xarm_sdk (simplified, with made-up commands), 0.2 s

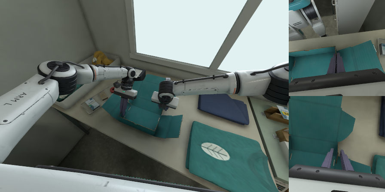R 511 -70 63, 32 -9 -94, -27 -96 0, 29. L 447 184 49, -52 15 -84, 27 96 0, 2. Base. Head 7 49. Camera 147 9 578, 66 8 -75, 12 -99 0
right.set_servo_cartesian([510.6, -70.1, 63.0, -179.8, -19.6, -15.8])
right.set_gripper_position(193)
left.set_servo_cartesian([446.7, 184.0, 48.9, -180.0, -32.8, 164.1])
left.set_gripper_position(13)
base.move(0.0, 0.0, 0.0)
head.move(6.7, 48.7)

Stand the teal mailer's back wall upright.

right.set_servo_cartesian([511.8, -69.5, 63.2, -179.9, -20.2, -15.7])
right.set_gripper_position(279)
left.set_servo_cartesian([446.6, 184.1, 47.8, -180.0, -32.8, 164.1])
left.set_gripper_position(3)
base.move(0.0, 0.1, 0.0)
head.move(6.7, 48.5)
